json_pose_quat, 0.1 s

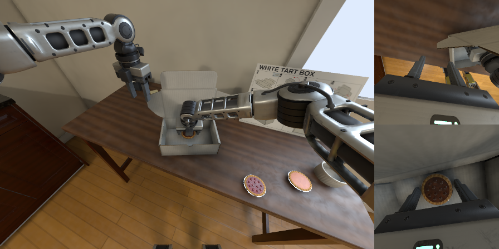R 528 -7 19, 34 1 -94, 3 -100 0, 84. L 538 181 225, 0 0 -100, -38 -93 0, 55. Base. Head 0 46. Camera 121 0 494, 70 0 -72, 0 -100 0
{"right": {"position": [0.528, -0.007, 0.019], "rotation": [0.004, -0.985, -0.012, -0.174], "gripper": 0.084}, "left": {"position": [0.538, 0.181, 0.225], "rotation": [0.002, 0.981, -0.193, -0.001], "gripper": 0.055}, "base": [0.000, 0.000, 0.000], "head": [0.000, 0.799]}

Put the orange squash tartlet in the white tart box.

{"right": {"position": [0.528, -0.007, 0.021]}}
